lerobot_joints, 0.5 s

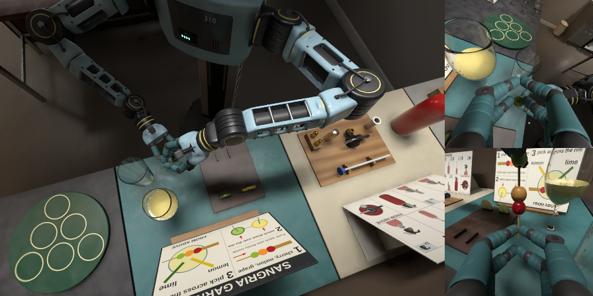R joints 81 43 -115 114 -39 -17 -154, 480 35 88, 48 82 -31, 86 -50 -1, 0, tips 19 -6 130, 19 6 130, -19 2 128, -19 -8 129. L joints 107 56 -105 118 -87 37 -60, 511 65 210, 42 -61 -67, -62 -73 28, 0, tips 19 8 131, 19 -5 131, -19 -15 131, -19 13 131. Torso joints 728. Camera 620 229 795, -32 -7 -95, -34 94 5
{"right_j1.pos": 81.4, "right_j2.pos": 43.3, "right_j3.pos": -114.6, "right_j4.pos": 114.3, "right_j5.pos": -39.1, "right_j6.pos": -17.1, "right_j7.pos": -154.2, "right_grip.pos": 0, "right_thumb_x.pos": 18.9, "right_thumb_y.pos": -6.1, "right_thumb_z.pos": 130.2, "right_index_x.pos": 18.6, "right_index_y.pos": 5.9, "right_index_z.pos": 129.8, "right_middle_x.pos": -18.6, "right_middle_y.pos": 1.7, "right_middle_z.pos": 127.7, "right_ring_x.pos": -18.6, "right_ring_y.pos": -7.5, "right_ring_z.pos": 128.6, "left_j1.pos": 107.2, "left_j2.pos": 56.0, "left_j3.pos": -105.0, "left_j4.pos": 117.7, "left_j5.pos": -87.2, "left_j6.pos": 37.4, "left_j7.pos": -60.3, "left_grip.pos": 0, "left_thumb_x.pos": 18.6, "left_thumb_y.pos": 8.3, "left_thumb_z.pos": 130.6, "left_index_x.pos": 18.6, "left_index_y.pos": -4.8, "left_index_z.pos": 130.5, "left_middle_x.pos": -18.6, "left_middle_y.pos": -14.9, "left_middle_z.pos": 131.3, "left_ring_x.pos": -18.6, "left_ring_y.pos": 13.5, "left_ring_z.pos": 130.7, "t1.pos": 727.9}

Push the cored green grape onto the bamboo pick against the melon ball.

{"right_j1.pos": 81.3, "right_j2.pos": 43.3, "right_j3.pos": -114.5, "right_j4.pos": 114.3, "right_j5.pos": -39.2, "right_j6.pos": -17.1, "right_j7.pos": -154.2, "right_grip.pos": 0, "right_thumb_x.pos": 18.8, "right_thumb_y.pos": 19.8, "right_thumb_z.pos": 113.3, "right_index_x.pos": 18.6, "right_index_y.pos": -32.2, "right_index_z.pos": 97.8, "right_middle_x.pos": -18.6, "right_middle_y.pos": -29.6, "right_middle_z.pos": 101.0, "right_ring_x.pos": -18.6, "right_ring_y.pos": 26.5, "right_ring_z.pos": 102.5, "left_j1.pos": 104.9, "left_j2.pos": 55.2, "left_j3.pos": -106.8, "left_j4.pos": 118.7, "left_j5.pos": -92.8, "left_j6.pos": 34.7, "left_j7.pos": -56.8, "left_grip.pos": 0, "left_thumb_x.pos": 18.6, "left_thumb_y.pos": 6.2, "left_thumb_z.pos": 130.0, "left_index_x.pos": 18.6, "left_index_y.pos": -1.4, "left_index_z.pos": 128.9, "left_middle_x.pos": -18.6, "left_middle_y.pos": -9.4, "left_middle_z.pos": 128.8, "left_ring_x.pos": -18.6, "left_ring_y.pos": 8.0, "left_ring_z.pos": 129.0, "t1.pos": 727.9}
